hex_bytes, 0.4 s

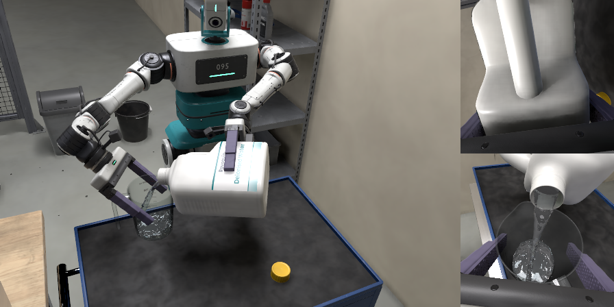R -170 697 780, 74 67 -10, -13 0 -99, 115. L 30 585 732, -7 22 -97, 16 97 20, 117. Camera 791, 2 56 83, 100 -4 0

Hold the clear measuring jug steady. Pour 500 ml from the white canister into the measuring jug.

8008008008008008002D78067E47F980E7F5832296
